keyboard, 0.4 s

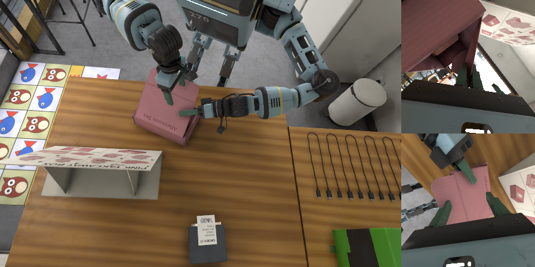R -33 663 456, 12 99 -7, -41 -2 -91, 80. L -7 758 427, -95 33 1, -27 -77 -58, 8. Base. Camera 889, 7 91 41, 100 -8 0

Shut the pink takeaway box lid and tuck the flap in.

R> d2 f1 i1 L> x8
